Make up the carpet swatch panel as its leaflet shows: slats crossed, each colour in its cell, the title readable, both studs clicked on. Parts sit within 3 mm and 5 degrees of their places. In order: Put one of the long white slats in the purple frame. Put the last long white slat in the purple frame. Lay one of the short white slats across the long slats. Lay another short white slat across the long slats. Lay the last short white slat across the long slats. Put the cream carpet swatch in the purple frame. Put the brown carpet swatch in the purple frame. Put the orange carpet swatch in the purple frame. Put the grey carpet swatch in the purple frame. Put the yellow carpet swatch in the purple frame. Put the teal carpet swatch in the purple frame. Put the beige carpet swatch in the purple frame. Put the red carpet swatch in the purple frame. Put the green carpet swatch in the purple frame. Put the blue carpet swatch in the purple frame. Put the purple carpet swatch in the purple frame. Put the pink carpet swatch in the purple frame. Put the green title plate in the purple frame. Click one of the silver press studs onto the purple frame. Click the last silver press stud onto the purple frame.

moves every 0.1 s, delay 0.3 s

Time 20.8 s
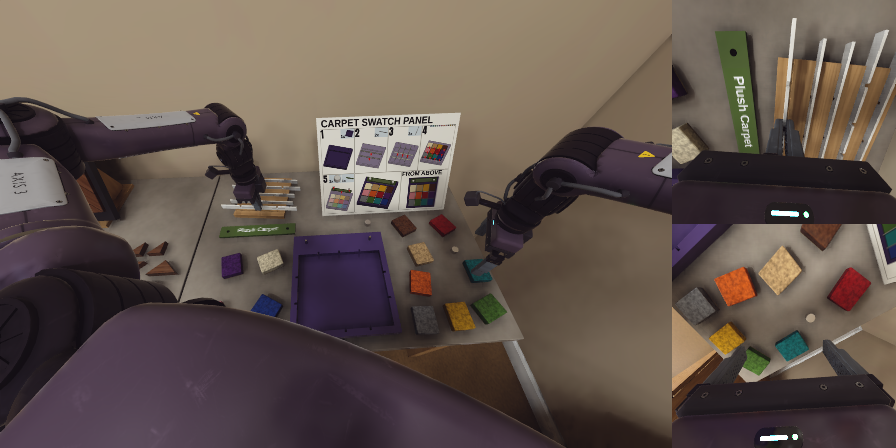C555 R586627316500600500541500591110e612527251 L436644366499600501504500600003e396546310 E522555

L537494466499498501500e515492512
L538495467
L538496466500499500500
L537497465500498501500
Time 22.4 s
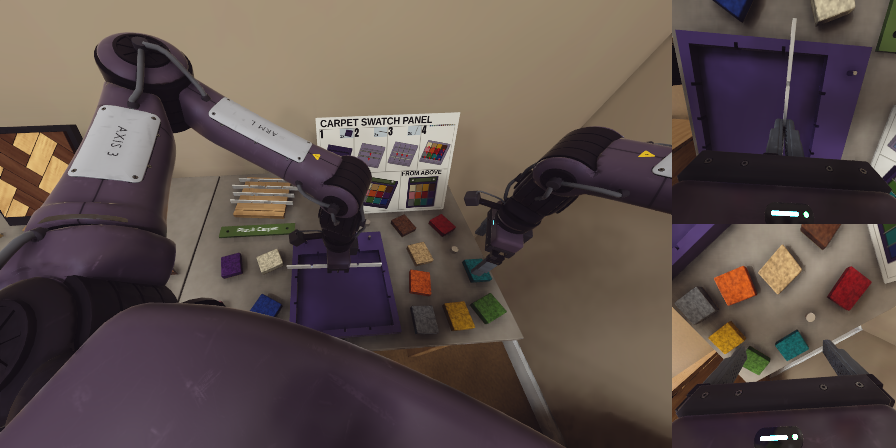C555 R586627316500600500541500591110e611527252 L498638311493600501494499600003e439536329 E522555

L498506500
L499504499
L500502499
L500501500
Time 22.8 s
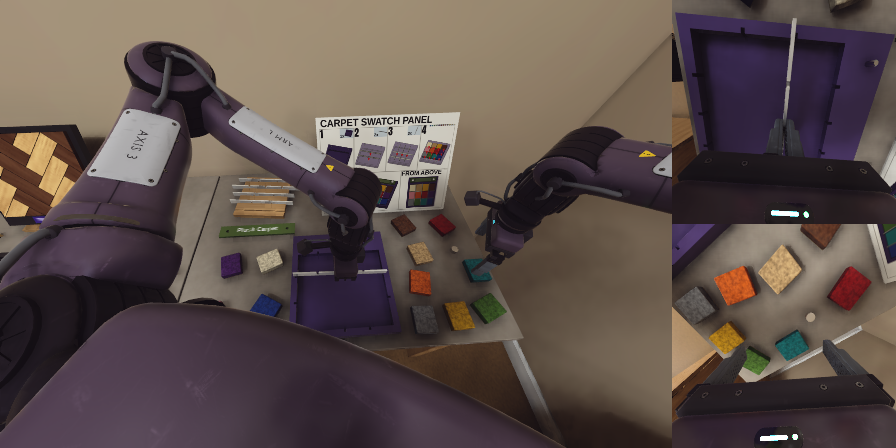C555 R586627316500600500541500591110e612527252 L501642309494600500494499600003e443539330 E522555

hold
hold
L499499499
hold
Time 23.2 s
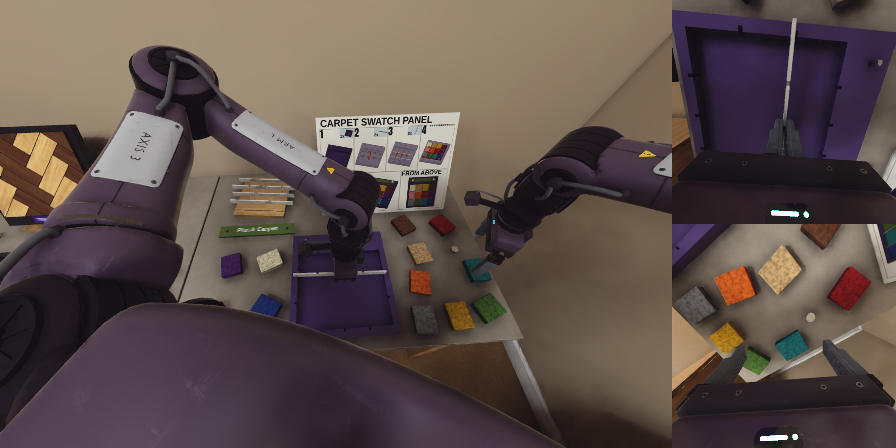C555 R586627316500600500541500591110e612527252 L500643309493600500494499600003e444540330 E522555

hold
L499499500
L498499500
hold
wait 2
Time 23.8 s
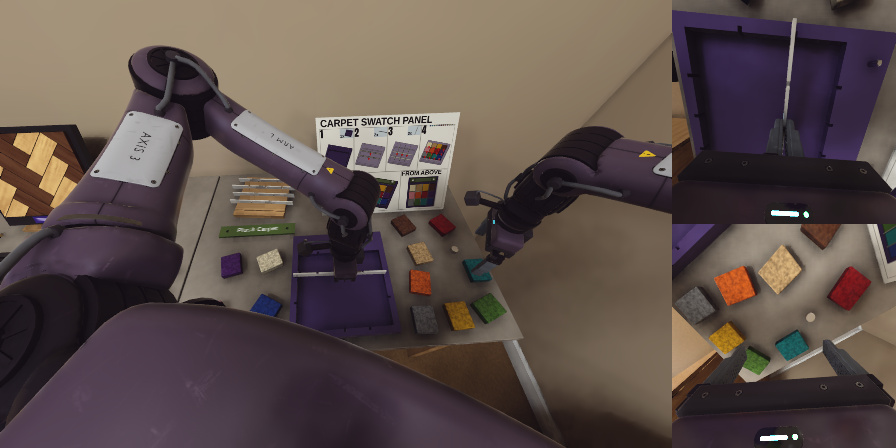C555 R586627316500600500541500591110e612527252 L500643309494600500494499600003e444540330 E522555

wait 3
L500500500
L500501501499499499500
L499501501
L499501500
L499501500
L499501500500500501500
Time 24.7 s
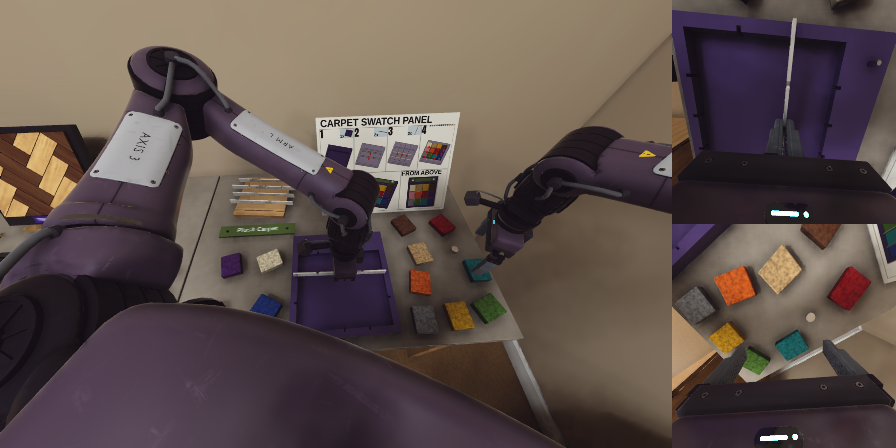C555 R586627316500600500541500591110e611527252 L500644310494600500493500600003e443540330 E522555

L499501501500499501500
L499501502
L499501502
L500501502500499500500
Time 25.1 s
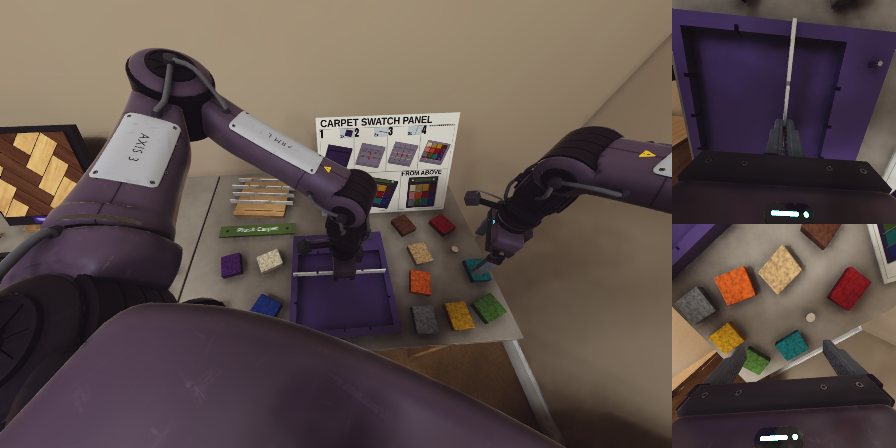C555 R586627316500600500541500591110e612527252 L500644310494600499493500600003e442540330 E522555

L500502501
L501503500501500499500
L502503500501501498500
L501503499500501498500
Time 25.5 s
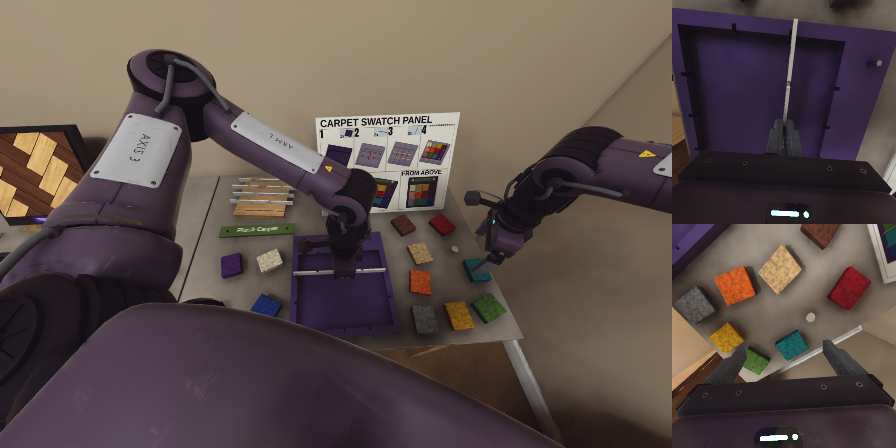C555 R586627316500600500541500591110e612527252 L500645311494600499493501600003e442541330 E522555

L501502499500500498500
hold
L501501498500499499500
L501502497500498499500
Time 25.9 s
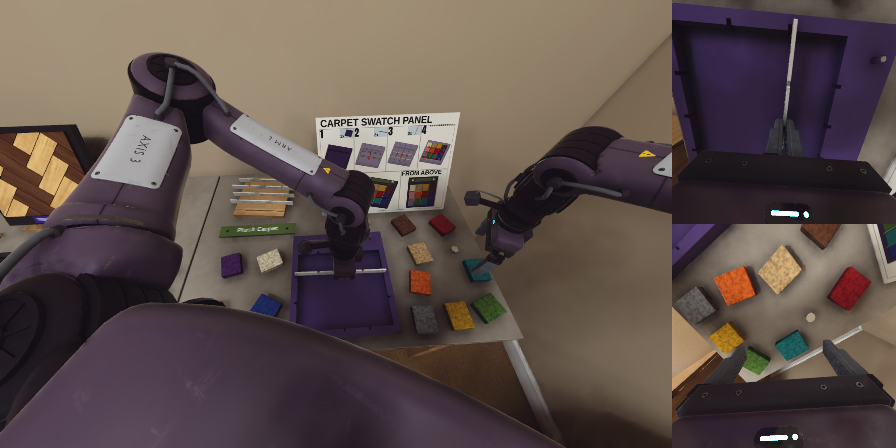C555 R586627316500600500541500591110e612527252 L501646311497600499494501600003e441542330 E522555

L501502496500498498500
L501502495500497498500
L501502496
L501501496499498499500
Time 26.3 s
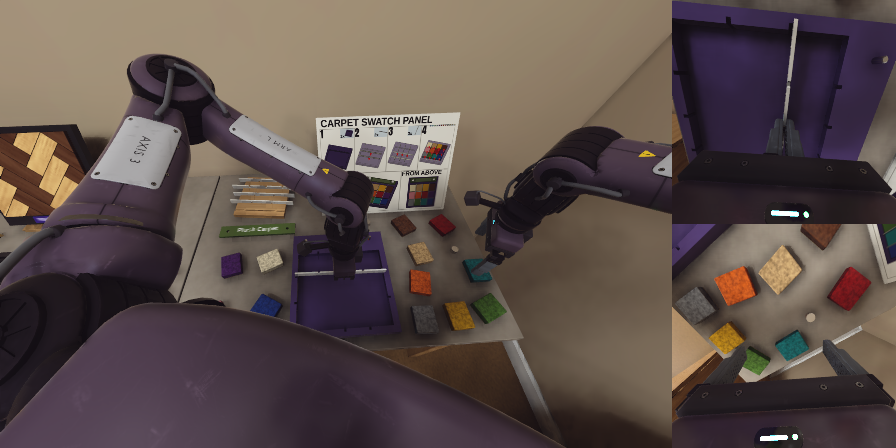C555 R586627316500600500541500591110e612527252 L501646311497600500493500600003e441542330 E522555

L501502496
L500503497499500499500
L500505498500501499500
L499505499
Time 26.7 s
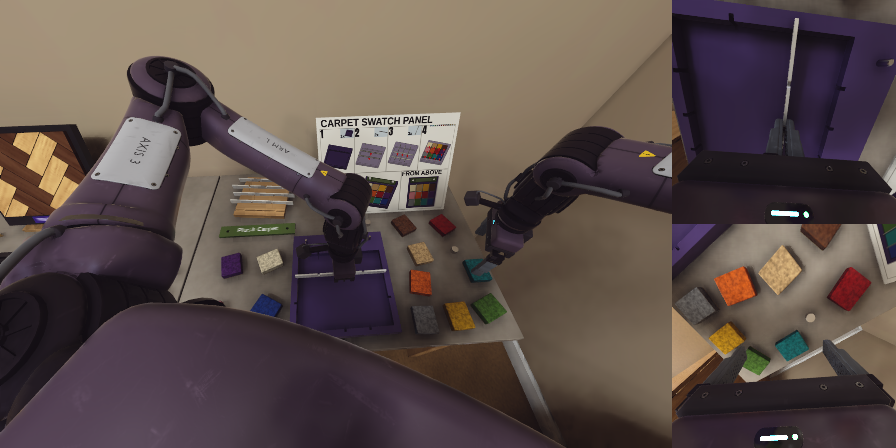C555 R586627316500600500541500591110e612527251 L501647310498600500491500600003e441542330 E522555

L499504500500501500500
L500503500
L500502499
hold
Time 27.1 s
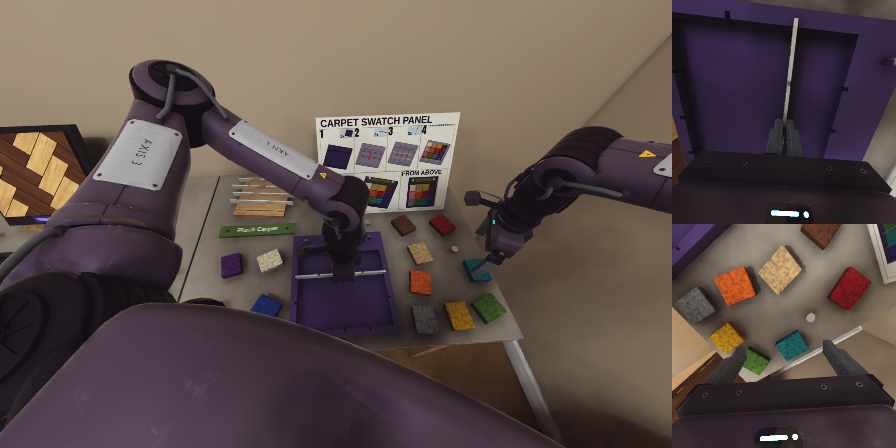C555 R586627316500600500541500591110e612527252 L501649311499600500492500600003e440544330 E522555

hold
hold
L499500499500500500515
L499500499500500500513
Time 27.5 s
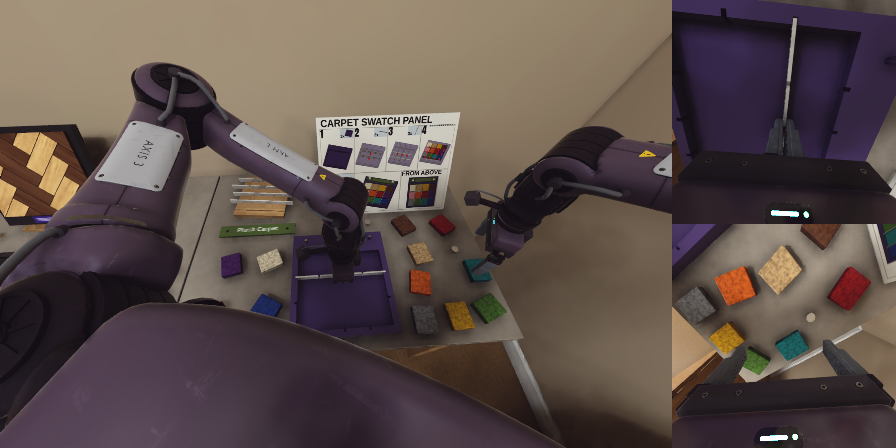C555 R586627316500600500541500591110e612527252 L501650311500600500493500600003e440544330 E522555

hold
hold
hold
hold
L500495500
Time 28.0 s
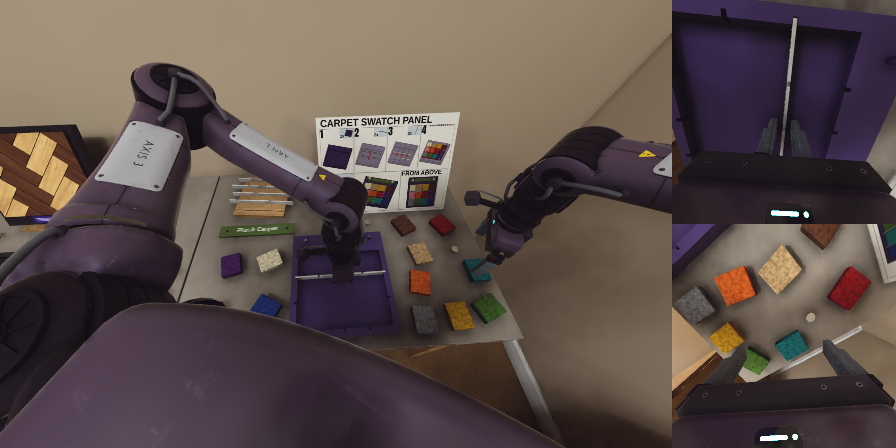C555 R586627316500600500541500591110e612527252 L501650311500600500493500600018e440544330 E522555

L499487500e501490498
L493480506
L484477517500501500500
L475478527500501500510
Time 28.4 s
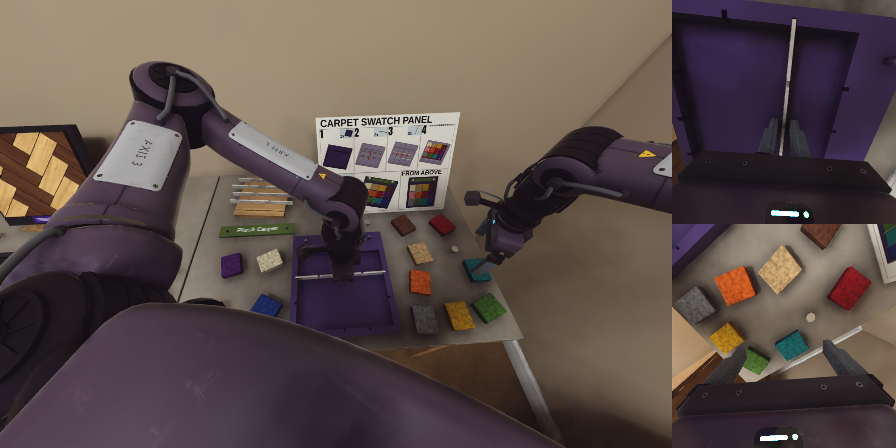C555 R586627316500600500541500591110e612527252 L501648311499600500493500600016e440544330 E522555

L469483533500501500500
L467487536500502500500
L467489536e468493487
L468490536500501500500
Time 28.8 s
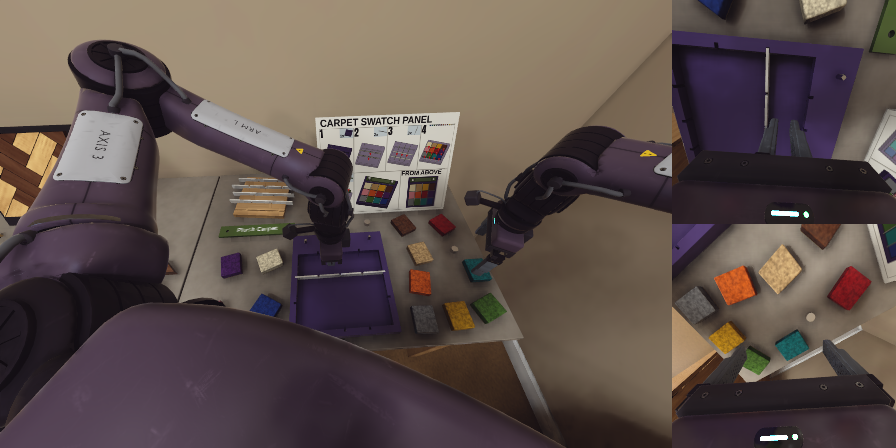C555 R586626316500600500541500591110e612527252 L493639320500600500494500600016e430537328 E522555

L468491536500501500500
L467492536500501500500
L467492536500502501500
L467493537
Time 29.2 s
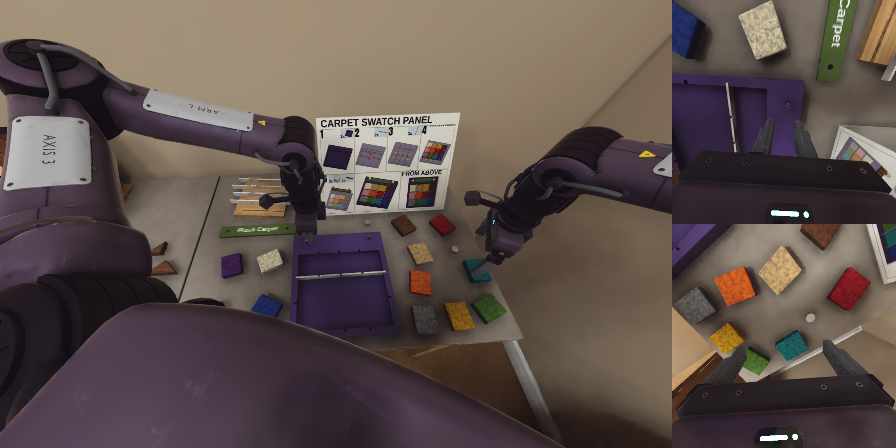C555 R586627316500600500541500591110e612527252 L479634336500600499496501600026e414535321 E522555

L467494537501501500500e493498495
L467494536501501500500e495497496
L468494536501501500500e501498500
L468494536500501500500
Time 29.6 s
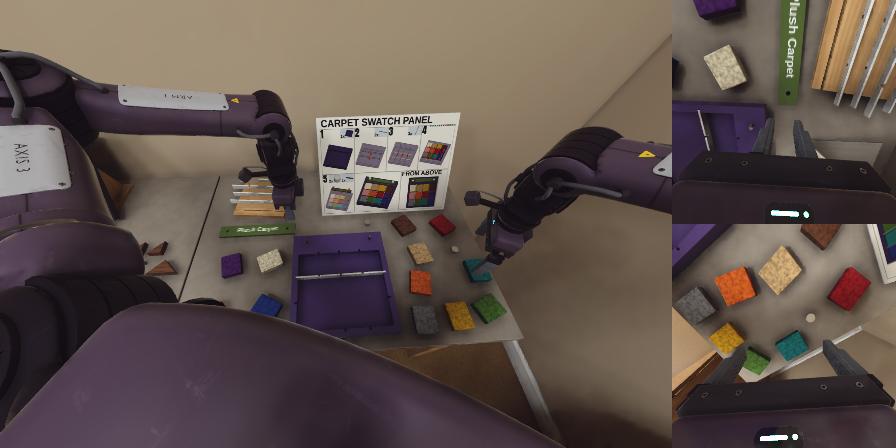C555 R586627316500600500541500591110e612527251 L464632353500600499498501600026e406536317 E522555

L468495537501502500500
L467496536
L467496536500501501500
L469496536500501501500
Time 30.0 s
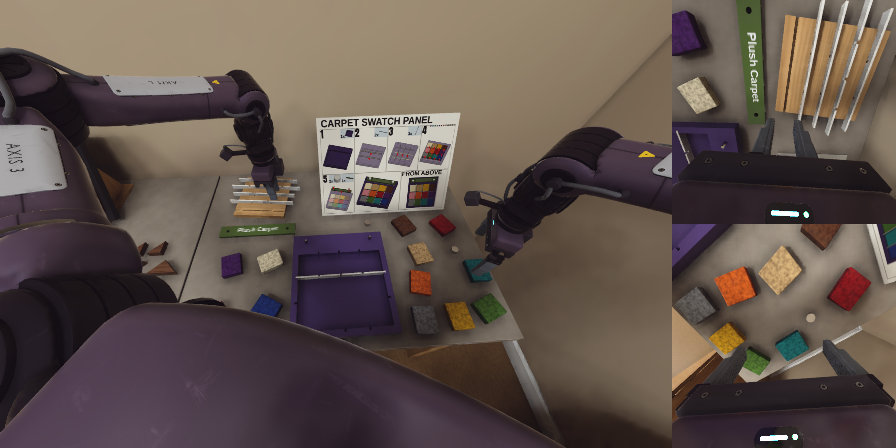C555 R586627316500600500541500591110e612527251 L449629370501600499500501600026e405535315 E522555

L471498534501501500500
L474499528501501500500
L480501521501501500500
L488503513
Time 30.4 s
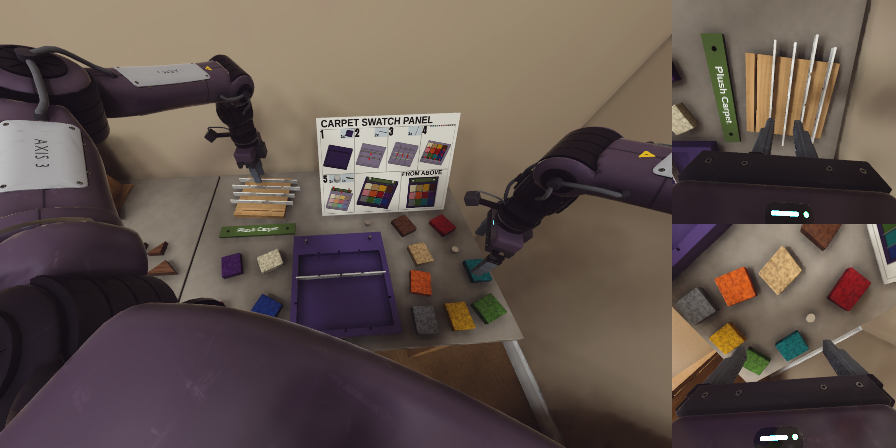C555 R586627316500600500541500591110e612527251 L435628386500600499502501600026e410536319 E522555

L495507504
L500508499
L501506498
L500504498e503510503
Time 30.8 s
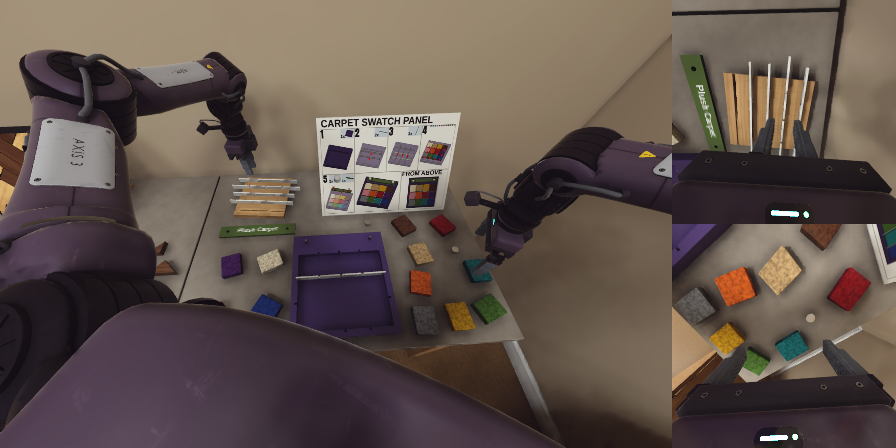C555 R586627315500600500541500591110e612527251 L427630395501600499503501600026e417539323 E522555

L500503498e503510503
Le505506503
hold
L501499498
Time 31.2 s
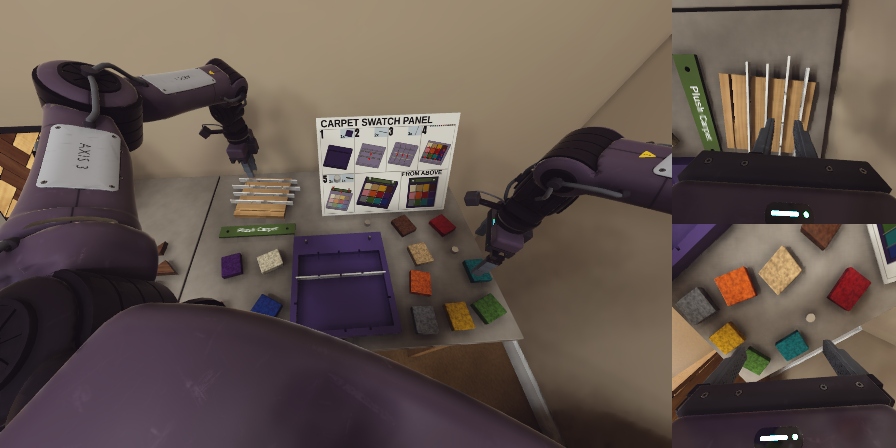C555 R586627316500600500541500591110e612527251 L427633395501600500503500600026e417541323 E522555

hold
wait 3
L502498497
hold
hold
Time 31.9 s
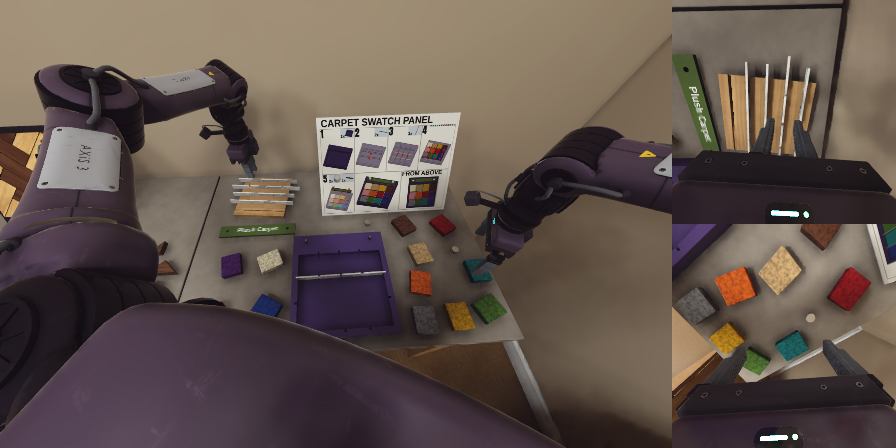C555 R586627316500600500541500591110e612527251 L427633395501600500503500600026e417542323 E522555

hold
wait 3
L504504497
L509509497
L513517498
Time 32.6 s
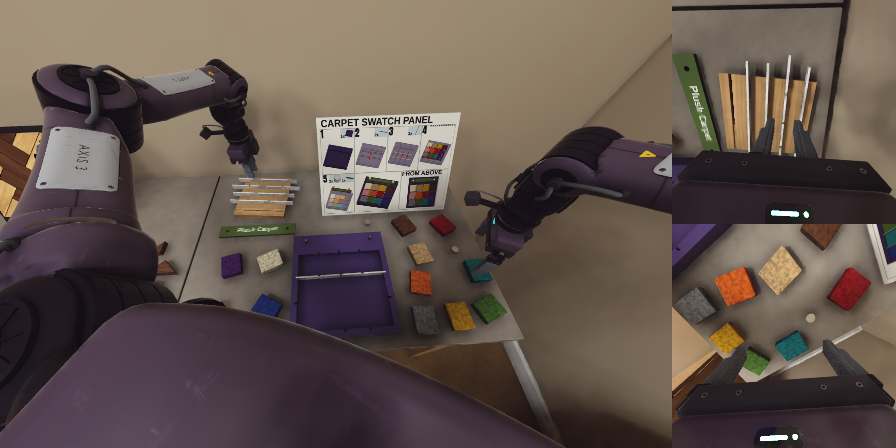C555 R586627316500600500541500591110e612527251 L428633395501600500503500600026e416542323 E522555

L516523498500501501500
L512525498
L506523498
L502517498e507516504
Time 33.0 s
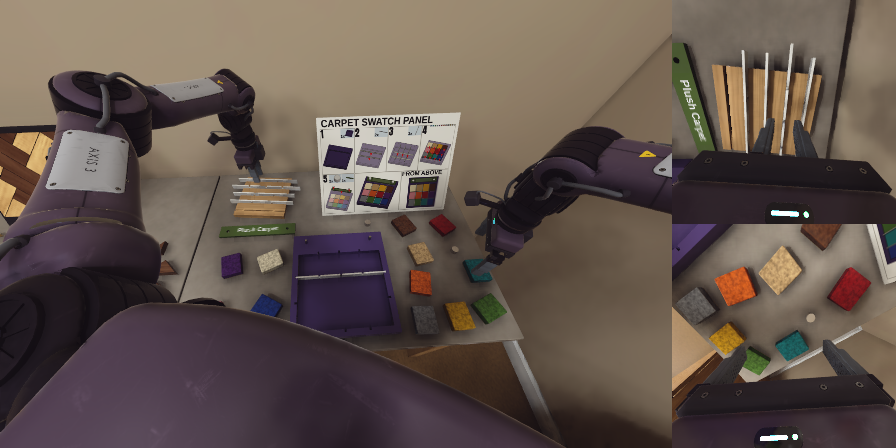C555 R586627316500600500541500591110e612527251 L432639395500600499504501600026e418544324 E522555

L500511498
L500505498
hold
hold
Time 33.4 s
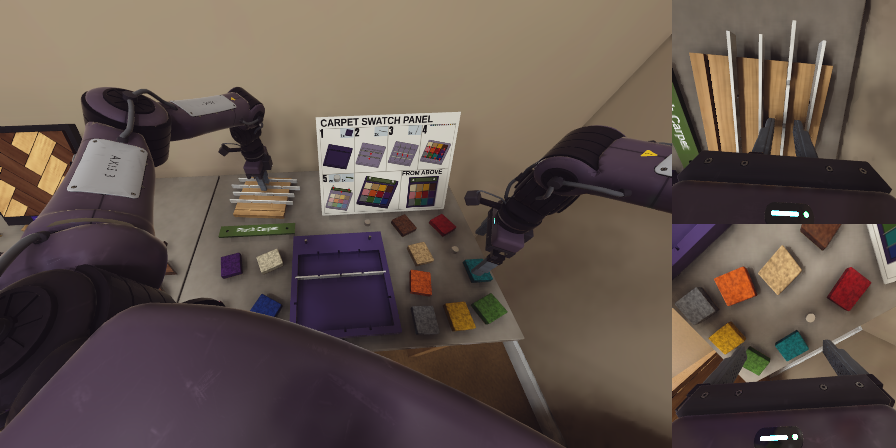C555 R586626315500600500541500591110e612527251 L434648394500600499504501600026e421550326 E522555

L500499498501500500474
hold
hold
hold
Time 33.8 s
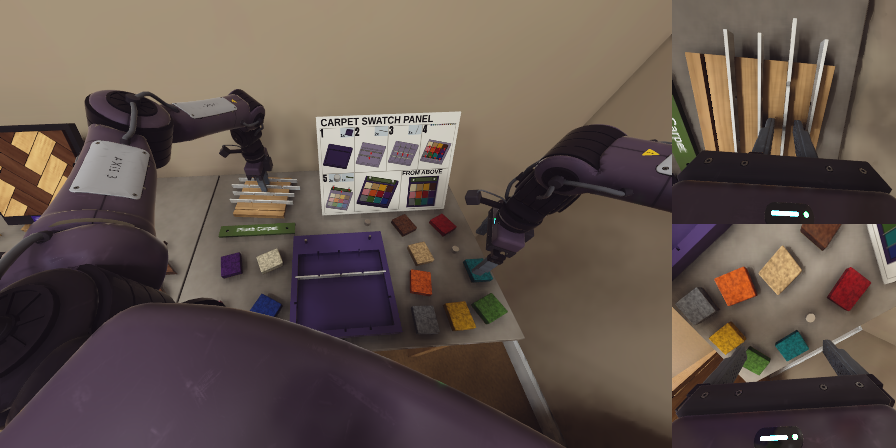C555 R586626316500600500541500591110e612527251 L434649394500600500504500600026e421551326 E522555

hold
hold
hold
hold
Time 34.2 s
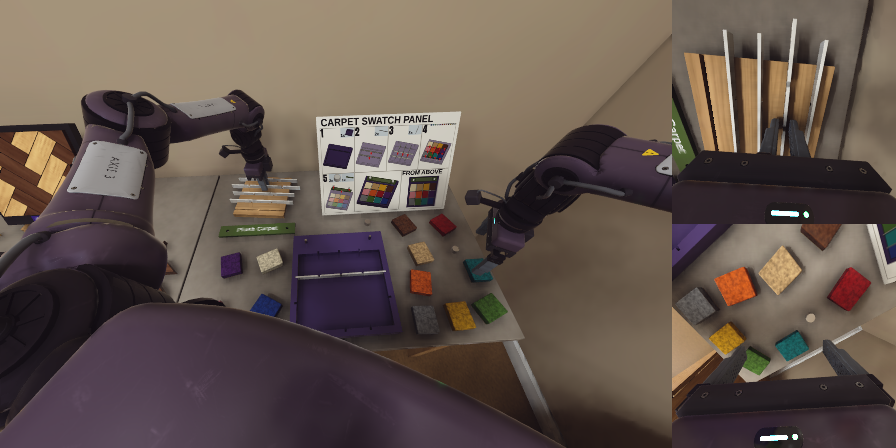C555 R586626316500600500541500591110e612527251 L434649394500600500504500600007e420551326 E522555

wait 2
L501490496
L503481491500499500500
L509479475
L516481460500499501500
L522484454500499501500
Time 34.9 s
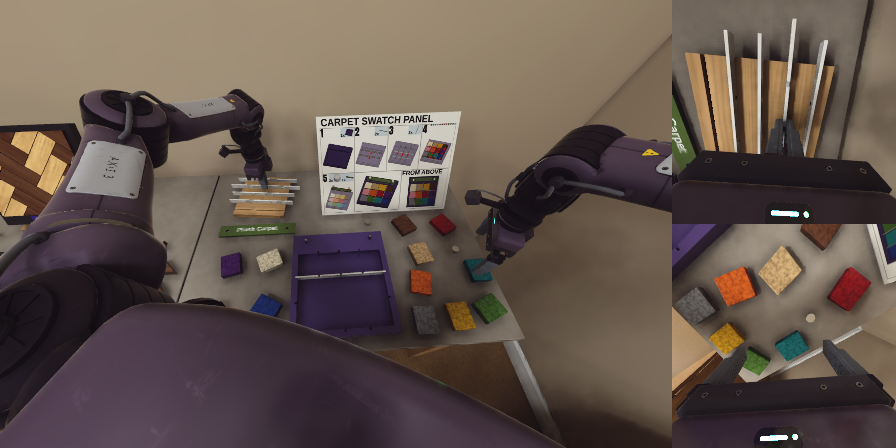C555 R586626315500600500541500591110e612527251 L434648394500600500504500600003e419550325 E522555

L525488453499499501500
L528491453499499501500
L529493454499498501500e492495494
L529494454
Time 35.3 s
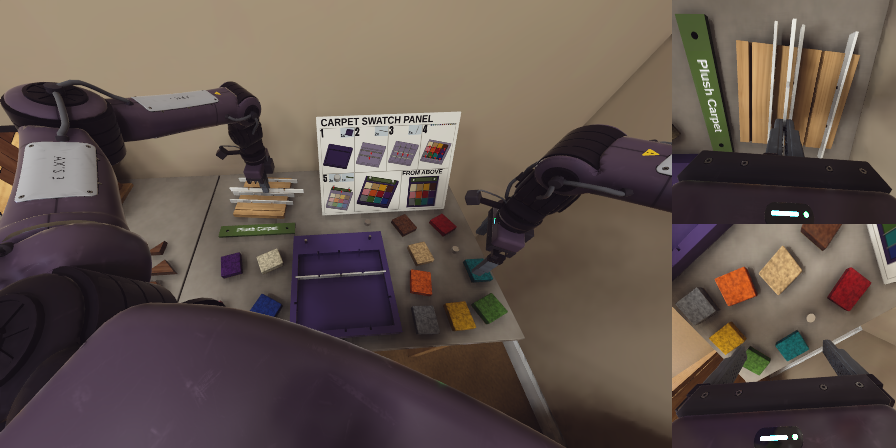C555 R586626316500600500541500591110e612527251 L441640380499600501502499600003e407545318 E522555

L530495454499499500500
L530496454499499500500
L531496455500499501500e510494507
L531497455500499501500e515489510
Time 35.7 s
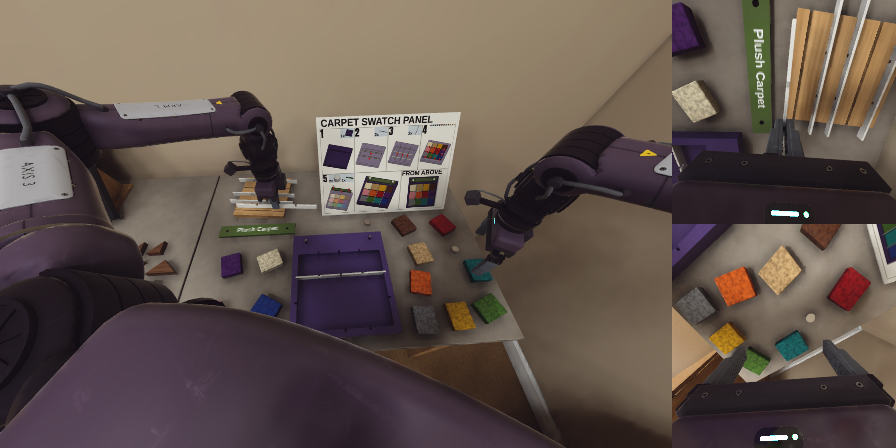C555 R586626316500600500541500591110e612527251 L453637360497600500500500600003e401544314 E522555

L531498455499498500500e517492511
L531498455499498500500e522495513
L531498456e529489515
L531499456500499500500e535488516
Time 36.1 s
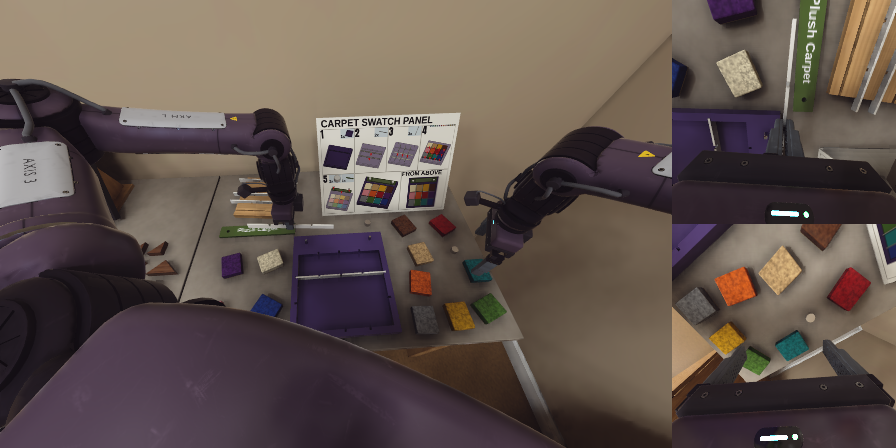C555 R586627316500600500541500591110e612527252 L467636340496600501499499600003e404543316 E522555

L531500456499499501500
L531501455499499501500
L531502456
L530502458500498500500e550500511
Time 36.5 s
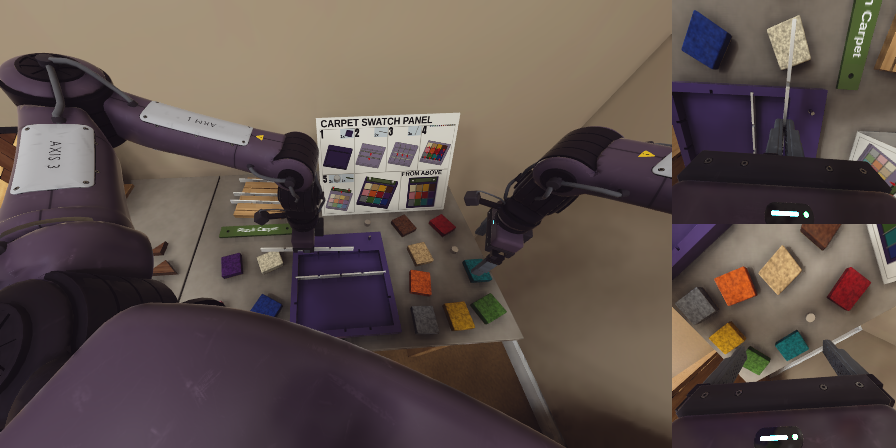C555 R586627316500600500541500591110e612527252 L480636321496600501496499600003e416538323 E522555

L528503460e555491505
L523505468500499500500e546493502
L516506477499499500500
L507508488
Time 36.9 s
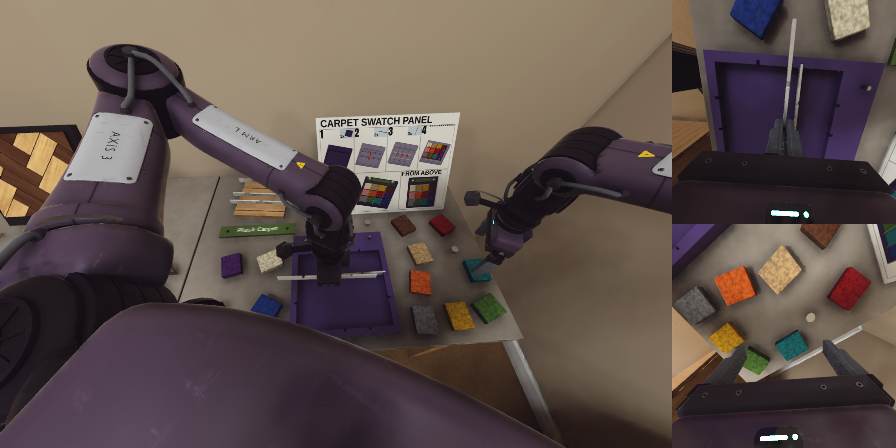C555 R586627316500600500541500591110e612527252 L494637302495600500494500600003e437538329 E522555

L501509497
L499508500
L498506500
L499504499
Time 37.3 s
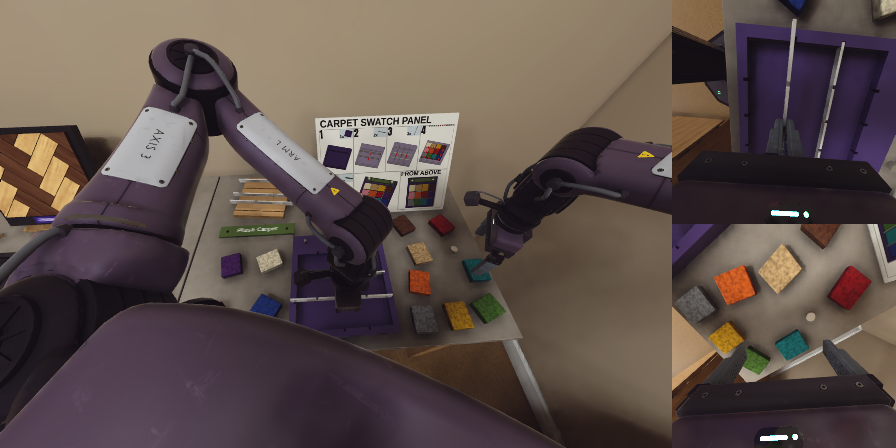C555 R586627316500600500541500591110e611528252 L501640292494600499493500600003e451538330 E522555

L499502499
L499501500
hold
hold
